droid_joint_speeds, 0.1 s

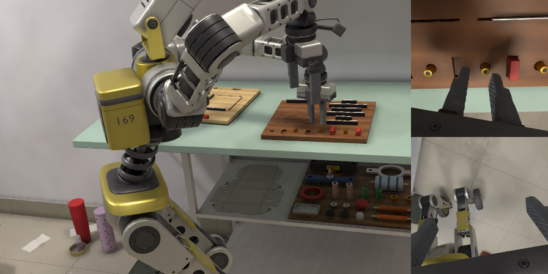R joints -7 131 30 113 -45 90 -143, 330 -280 327, 0 0 -100, 0 -100 0, 110. L joints 85 23 -92 72 87 -85 90, 530 113 60, -1 0 -100, 65 -76 -1, 25. Torso joints 349. Base. Camera -159 -1466 811, 18 89 -41, 96 -25 -12

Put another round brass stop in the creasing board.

[0.00, 0.00, 0.00, 0.00, 0.00, 0.00, 0.00, 0.00, -0.02, -0.06, 0.00, -0.09, -0.01, 0.02, -0.02, 0.77, 0.000, 0.000, 0.000, 0.00]
